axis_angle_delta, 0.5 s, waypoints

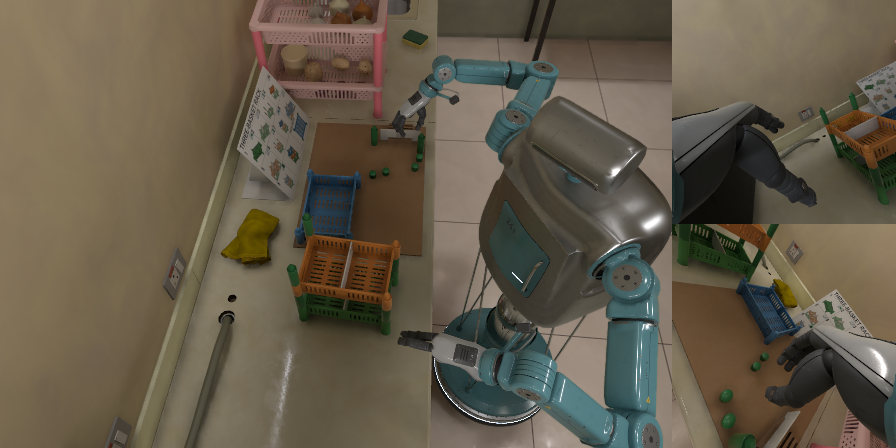R 158 -556 185, 0 0 -100, 100 -3 0, 37, tips 15 21 124, 22 72 125, 4 73 125. L 483 201 394, 18 -50 -84, -79 44 -43, 96, tips 16 13 123, 21 -104 125, 4 -107 125. Base. Camera 749 546 1418, -16 -56 -81, -93 35 -6

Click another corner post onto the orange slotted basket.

right position: -6.9 -4.4 -6.9; rotation: -0.52 -0.47 -0.71 0.2; gripper: 3.7; thumb: 0.0 0.0 0.0; index: 0.0 0.0 0.0; middle: 0.0 0.1 0.0
left position: 0.1 0.0 0.0; thumb: 0.0 0.0 0.0; index: 0.1 -0.1 -0.1; middle: 0.0 0.0 0.0
base: 0.0 0.0 0.0
